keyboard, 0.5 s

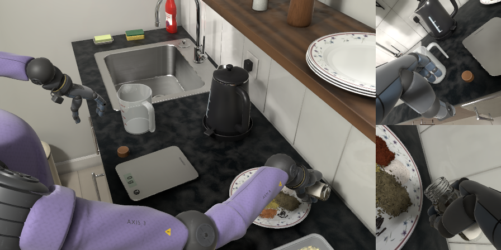R 320 745 653, 36 91 -19, 63 -9 77, 0, tips 17 30 103, 26 38 104, 7 38 104. L -311 647 904, -1 100 0, -82 -1 -57, 57, tips 17 -4 106, 26 -76 106, 7 -76 106. Camera 810, -1 61 80, 100 1 0

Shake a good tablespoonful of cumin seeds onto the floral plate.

R> a3 f3 w4 i11 j13
